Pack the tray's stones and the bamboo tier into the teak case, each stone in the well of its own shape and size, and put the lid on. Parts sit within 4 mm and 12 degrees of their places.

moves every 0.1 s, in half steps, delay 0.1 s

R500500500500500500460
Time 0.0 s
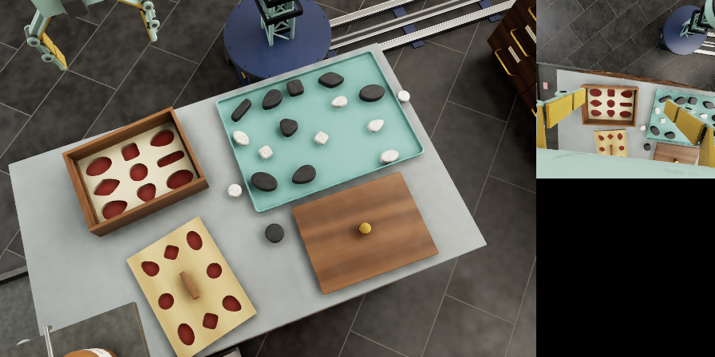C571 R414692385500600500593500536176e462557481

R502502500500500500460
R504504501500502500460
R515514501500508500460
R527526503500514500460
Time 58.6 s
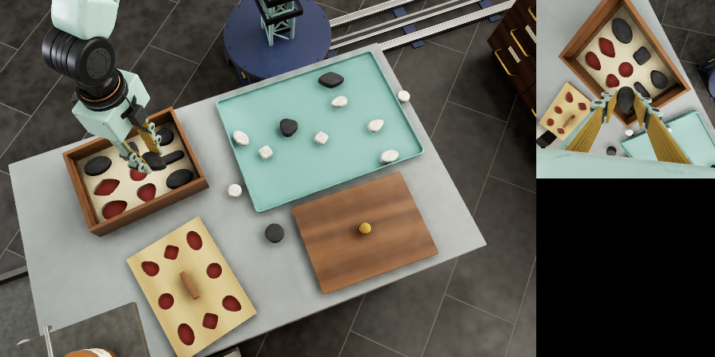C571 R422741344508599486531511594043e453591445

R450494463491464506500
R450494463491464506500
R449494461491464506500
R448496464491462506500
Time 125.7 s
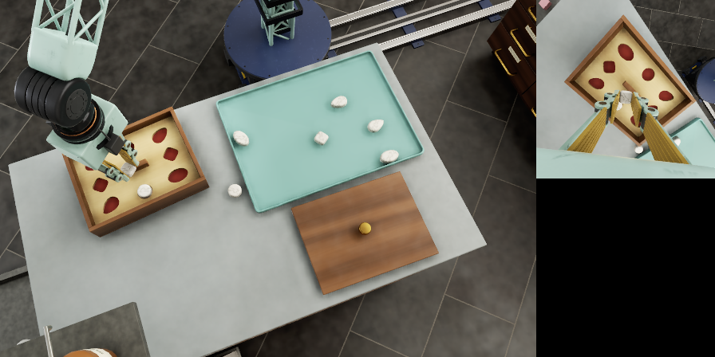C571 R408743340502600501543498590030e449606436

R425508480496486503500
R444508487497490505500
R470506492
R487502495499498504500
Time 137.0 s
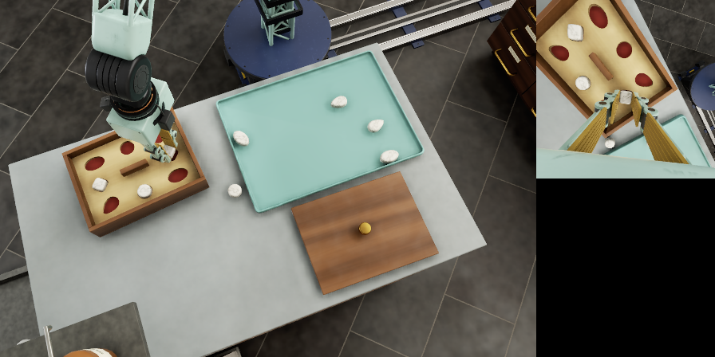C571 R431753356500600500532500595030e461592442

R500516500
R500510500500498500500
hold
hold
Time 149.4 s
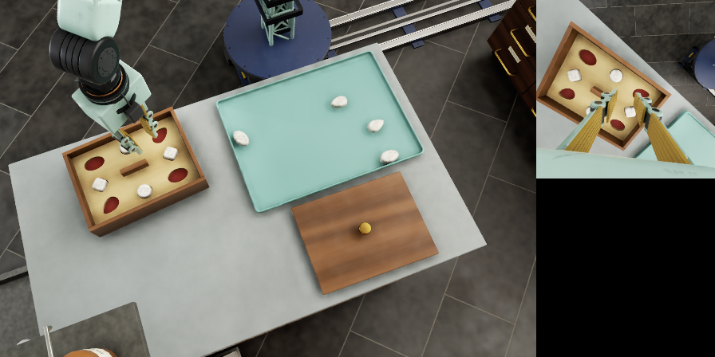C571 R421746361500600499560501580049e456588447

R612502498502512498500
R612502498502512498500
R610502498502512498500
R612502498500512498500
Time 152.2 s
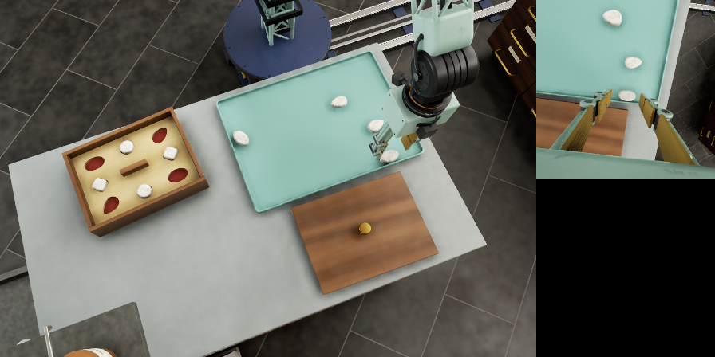C571 R573755359499600500595501533070e546591442

R500506500
hold
hold
hold
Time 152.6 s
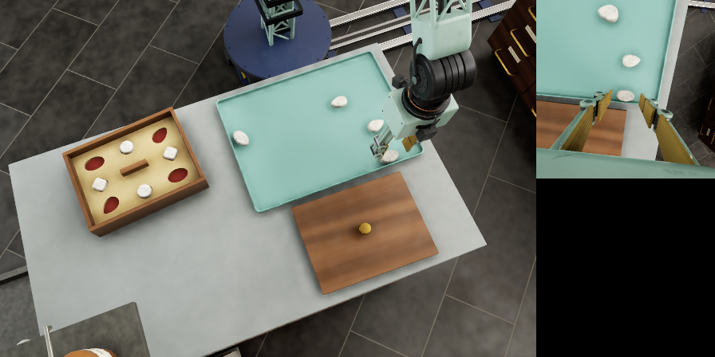C571 R573756359500600500595500532070e545592441

R500504500
R500510500
R500520500
R500528500500498500500
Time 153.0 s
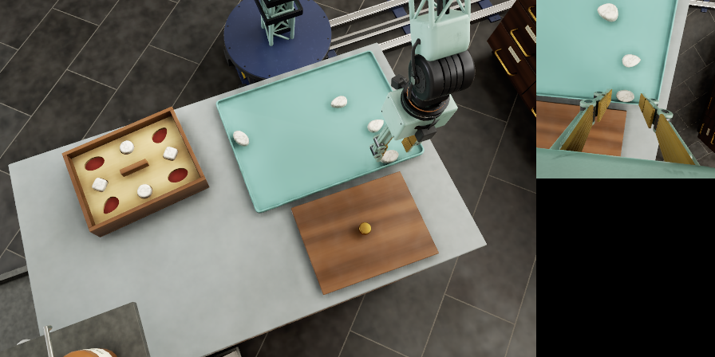C571 R573758358500600500595500532070e545592441

R500528502
R500522500
R500512500
R500506500
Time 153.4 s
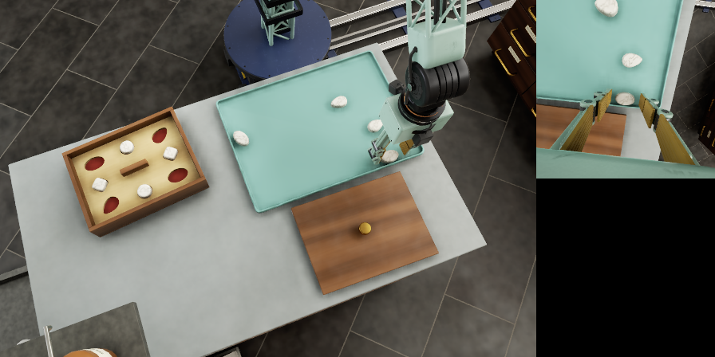C571 R573763359500600500594500533070e546596438

hold
R500500500
R500500500500500500475
hold
R500500500
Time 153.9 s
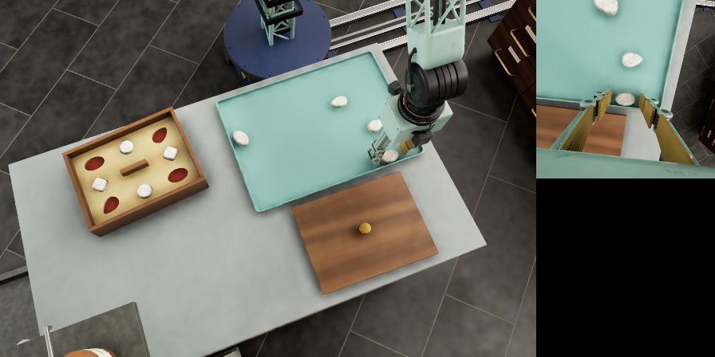C571 R573763359500600500594500533070e546596438

hold
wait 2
R500500500500500500495
R498496500
R496490499
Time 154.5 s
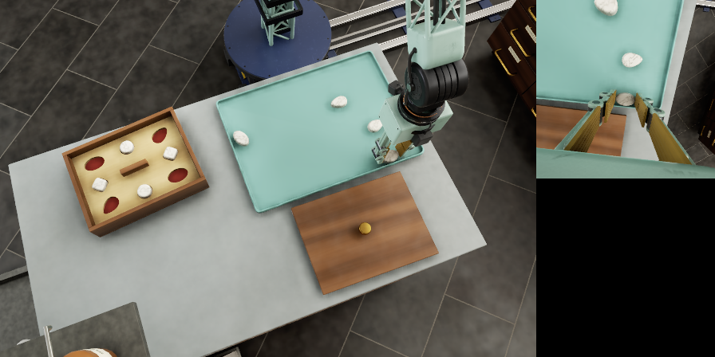C571 R573763359500600500594500533049e546596438

R487478498
R475468497
R450464494500498500500
R427466492
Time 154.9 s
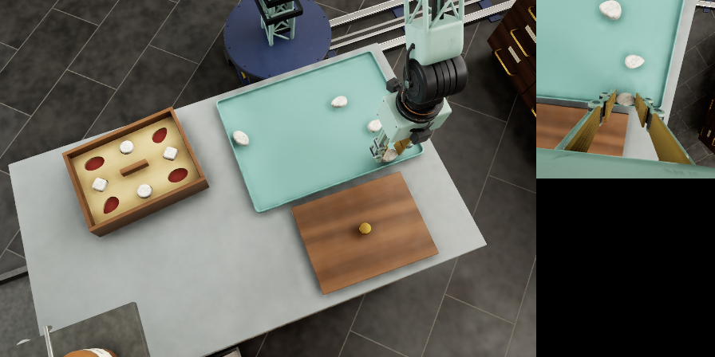C571 R571759358500600500594500533049e544593440

R406476490502498500500
R394482489502498502500
R387490486
R385490486500498502500
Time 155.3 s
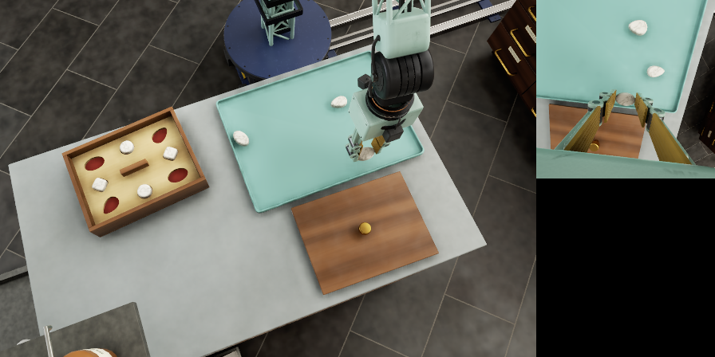C571 R553754356501600500594499535049e533588440

R385490488500496502500
R387488488
R387490488501498504500
R387488488499496504500
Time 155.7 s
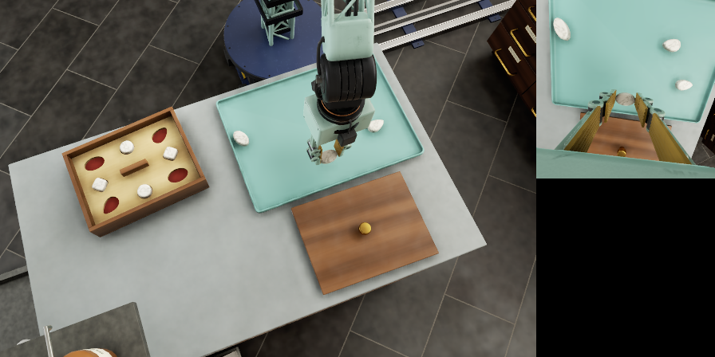C571 R529752354502600500593498536049e518587439

R387490486498496502500
R385488486
R385490486500498502500
R385490488
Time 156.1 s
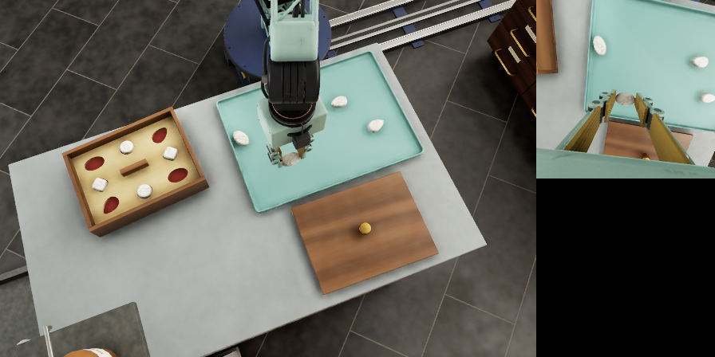C571 R505750351501600500592499538049e504586439

R385490488501496504500
R387488486
R387488486498496502500
R387490486
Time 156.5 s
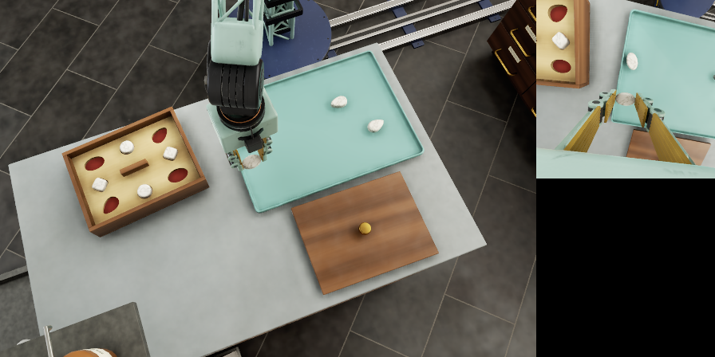C571 R481747348501600501591499541049e490588438

R385490488498498502500
R385492488
R389492487499498504500
R398494488498496502500
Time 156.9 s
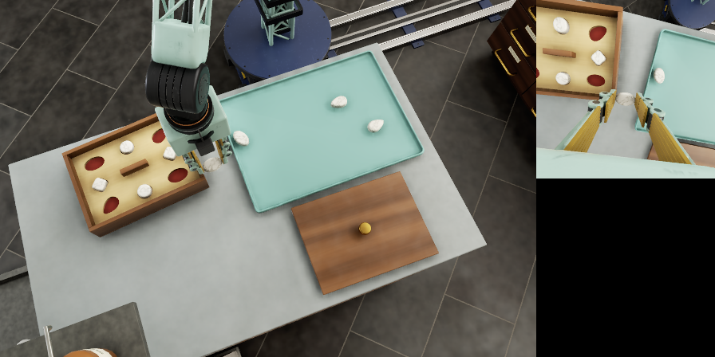C571 R458745346501600501591499542049e477591438

R416496490
R438502494
R464502495
R483502497499498504500
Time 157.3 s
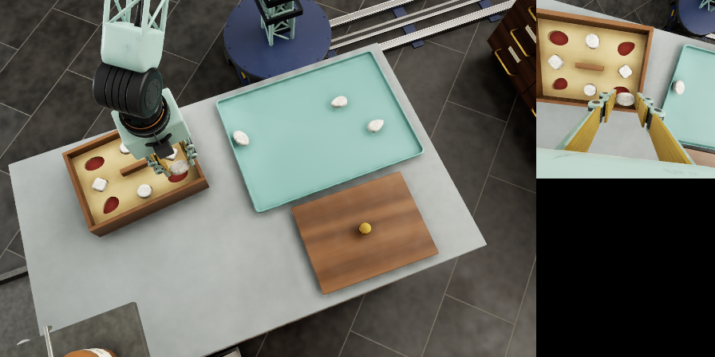C571 R440744344502600500590498544049e466595438

hold
R502500500500500502500
hold
hold
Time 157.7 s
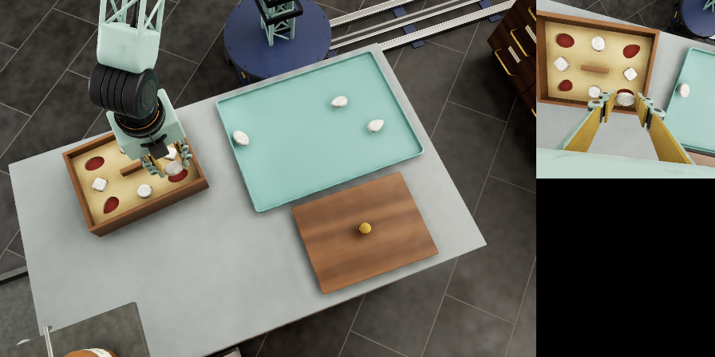C571 R437745344500600500590500544049e466595438

R500506498
R500512498
R500528500
R500538500
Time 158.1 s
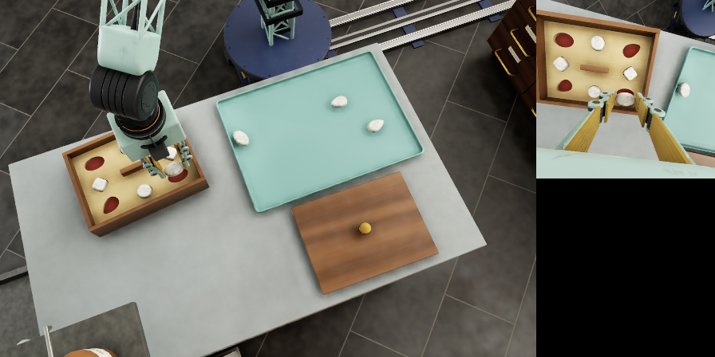C571 R437747343500600500590500544049e466597436

R500540500
R500532500498502500500
R500520500
R500514500498500500500
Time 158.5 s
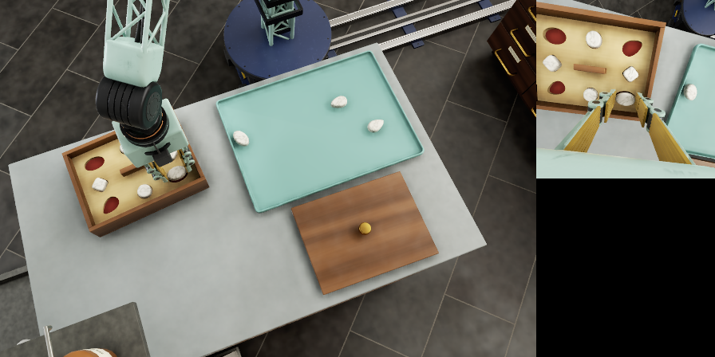C571 R437754343500600501590500544049e465600435

R500510502
hold
R500502500
hold
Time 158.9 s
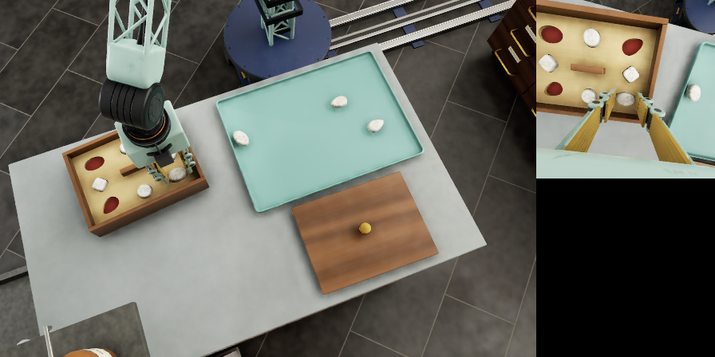C571 R437756343500600500590500544049e465600434

hold
R500500500500500500514
R500500500500500500507
hold
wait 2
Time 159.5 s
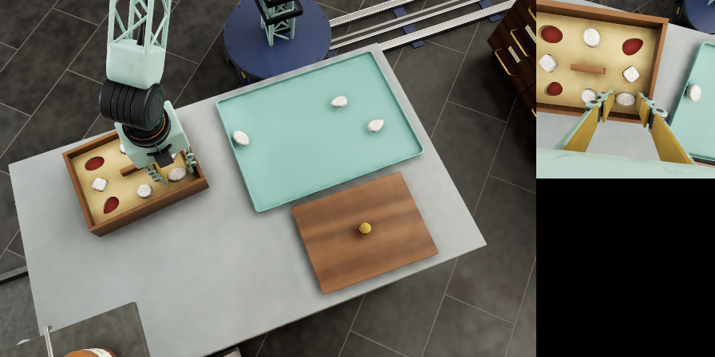C571 R437756343500600500590500544056e465601434

hold
R500498500
R500494500
R502482502
R504466501500502500500
R515454505500506500500
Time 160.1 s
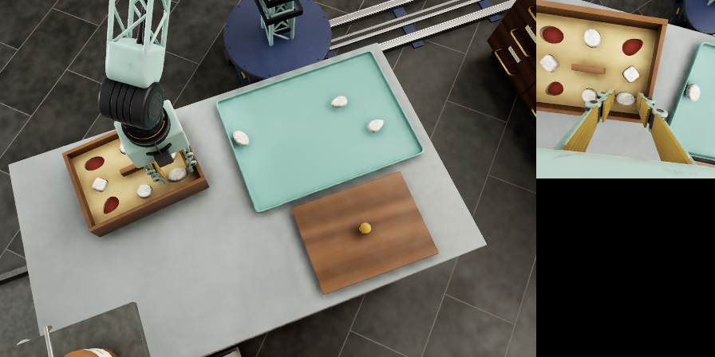C571 R437754343500600500590500544056e465600435

R532450508502510500500
R554462516502516500495
R575478520502524500500
R591494527500530500500
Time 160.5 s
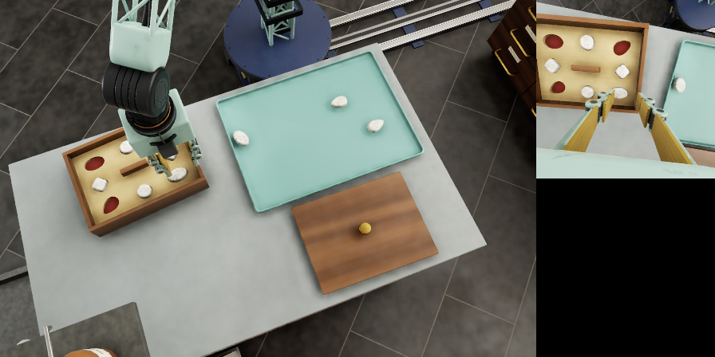C571 R444745345500600500593500537054e469593438

R601502527502532500500
R606506530502534500500
R606508528502534498500
R606508530502534498500
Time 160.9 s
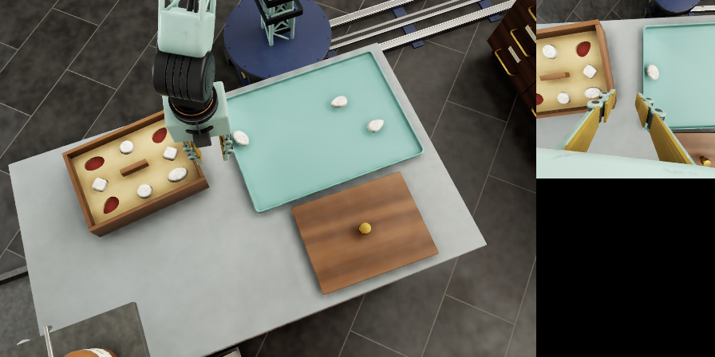C571 R464745351499600499599501515051e481586441

R604508530502532498500
R606510530502532498500
R606508530502534498500
R604508530502534498500
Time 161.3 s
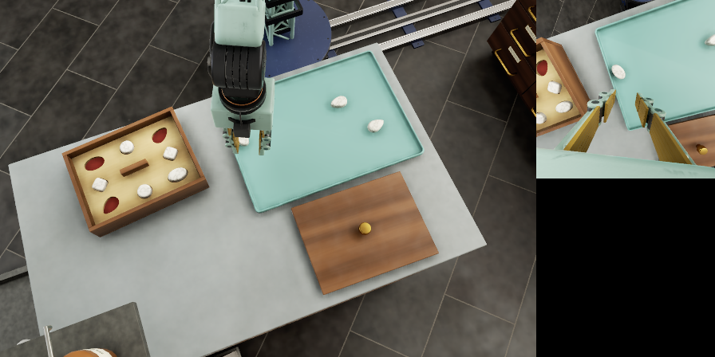C571 R486747357499600499600501490051e494581443

R606508530502534498500
R606508530501532496500
R606508530501532496500
R604508528502534498500
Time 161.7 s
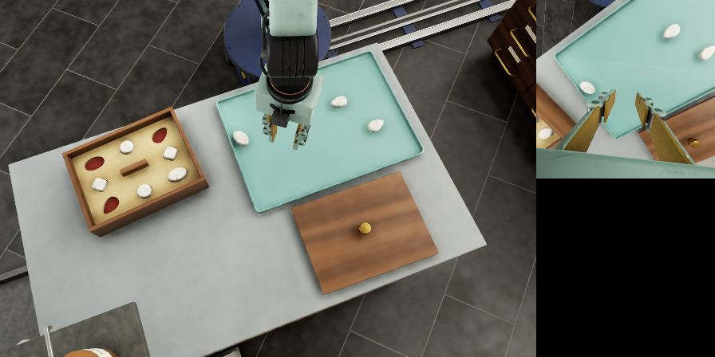C571 R508749363499600499594501466051e507579445

R606508530502534498500
R606508528502534498500
R604510530501532496500
R606510530501532496500
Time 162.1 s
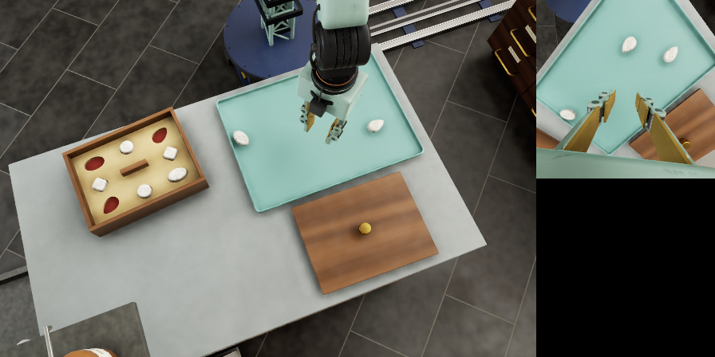C571 R530750369499600499583501444051e520578447

R606510530502534498500
R602510529502534498500
R595514528502532498500
R578516523499526496500
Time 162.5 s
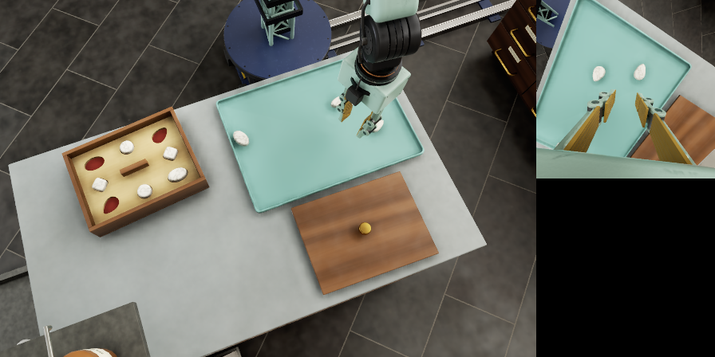C571 R552753375498600500566501425051e534578450

R560516515499522496500
R536514509501516496500
R517510505
R505506503502502498500
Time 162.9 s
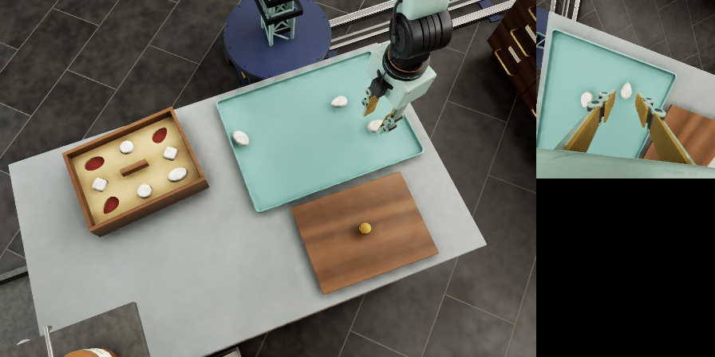C571 R565756379499600500552500415051e542580450

hold
hold
hold
hold
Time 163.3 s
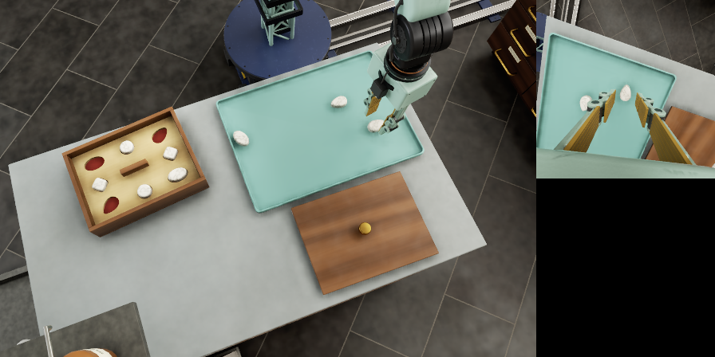C571 R566756379500600500552500414051e542580450

R500506500
R500510500
R500520498
R500528500
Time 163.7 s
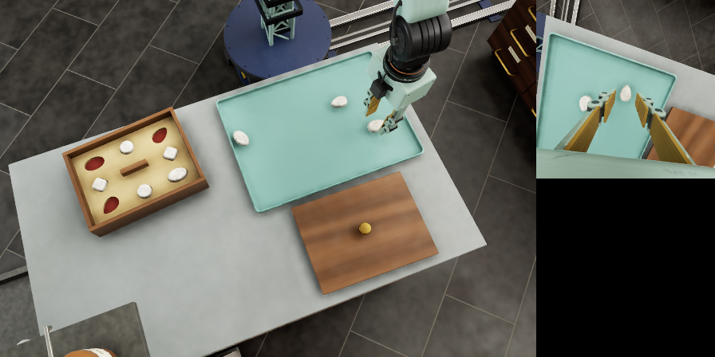C571 R566757379500600500552500414051e542581449

R500528500
R500522500498502500500
R500512500
R500508500
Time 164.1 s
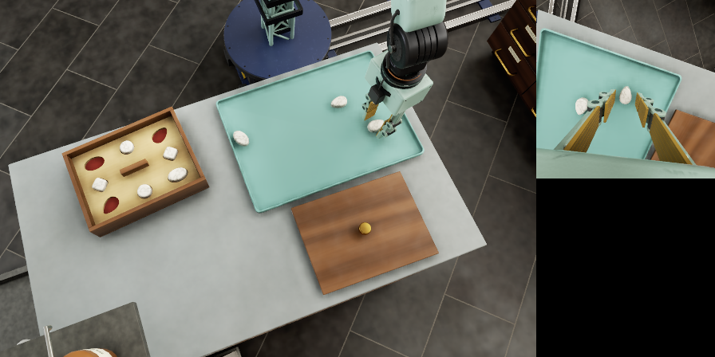C571 R566763379500600500551500414051e543584447

hold
hold
R500500500500500500475
hold
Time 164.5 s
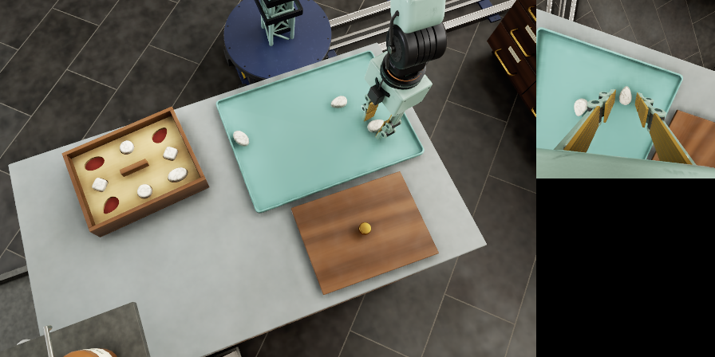C571 R566764379500600500551500414051e544584447

hold
hold
hold
hold
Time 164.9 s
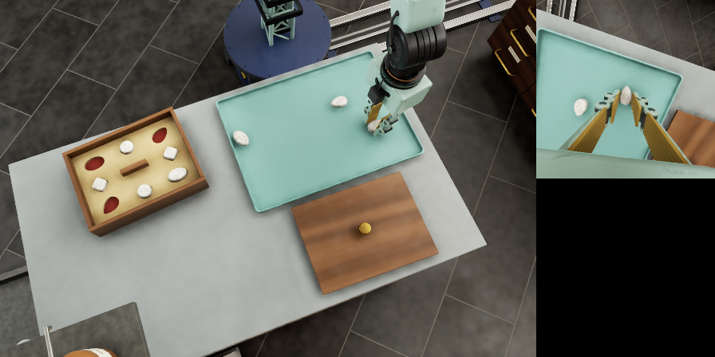C571 R566764379500600500551500414030e544584447

R500498500500500500495
R500494500
R494486499
R484474499500498500500
R465466499500496498500
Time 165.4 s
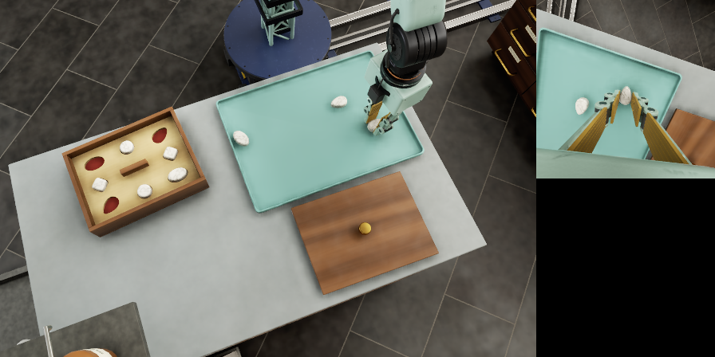C571 R565762379500600500551500414030e543584447

R444464497502494500500
R421472493502494500500
R405480493502492500500
R394486493500490500500
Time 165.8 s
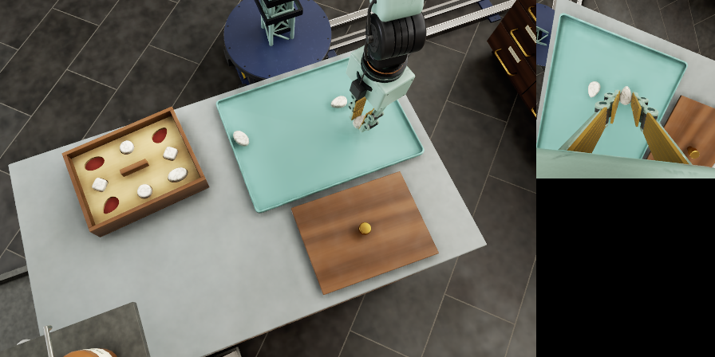C571 R549755378501600500556499417030e531578450

R390488491500490502500
R388492492501492504500
R388490492501492504500
R390490491501490504500
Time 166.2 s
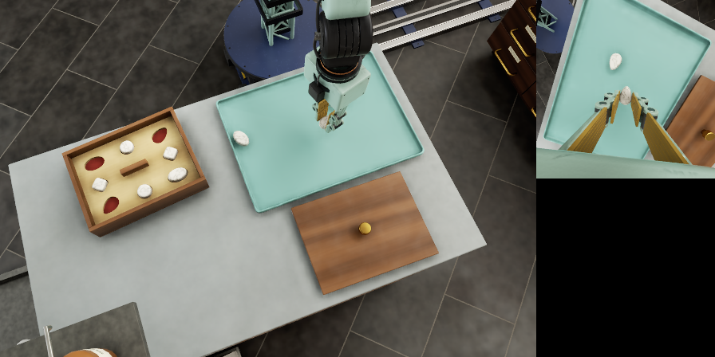C571 R526753377501600500561499421030e517575449

R390488491501490504500
R390490491500490502500
R390490491498490502500
R390490491498490502500
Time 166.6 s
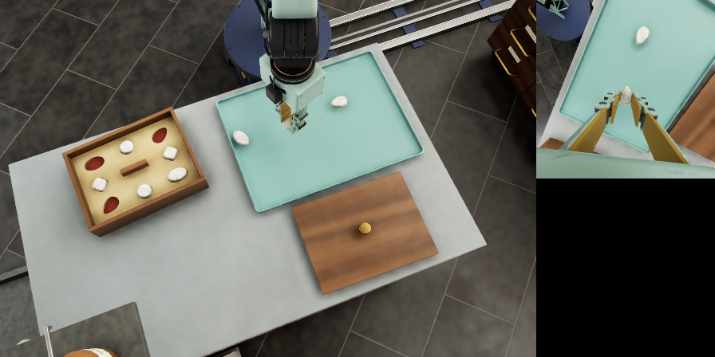C571 R506751375502600500566499425030e506575449

R390490491499492504500
R388490492501492504500
R388492492501490504500
R388490492501490504500
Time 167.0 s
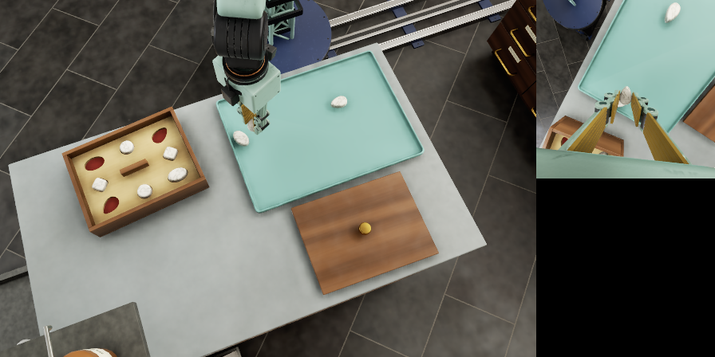C571 R483749373502600500571499430030e492575450

R391490493499490504500
R390490491499490504500
R388490492498492502500
R388490492500492502500
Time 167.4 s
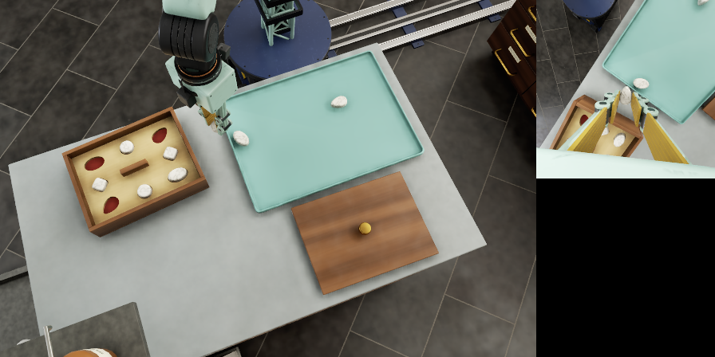C571 R460747372501600500576499435030e479576451

R388490492500490502500
R394492491499490504500
R398496492499492504500
R411496493499492504500
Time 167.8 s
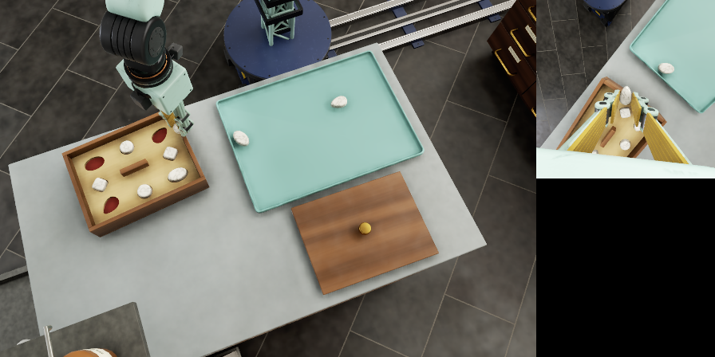C571 R437745370502600501581499441030e466579451

R430500496498494502500
R456502496498496502500
R477504498
R491502498501498504500
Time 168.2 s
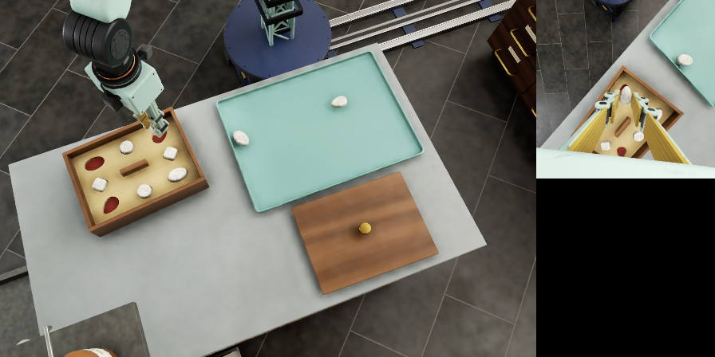C571 R424745369502600500583499444030e457582451

hold
hold
hold
R502506500
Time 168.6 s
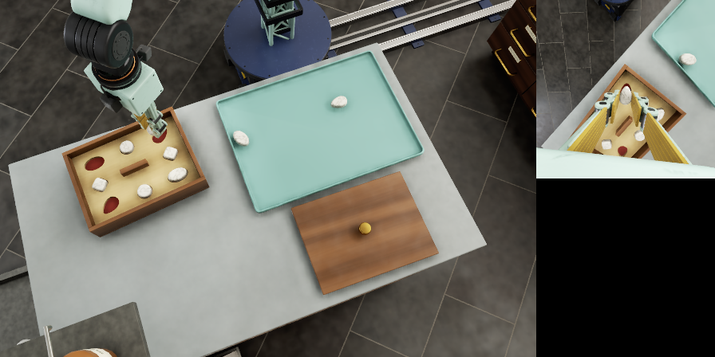C571 R423745369500600501583500445030e457583451

R500514500
R500528500
R500538500
R500538500498500500500
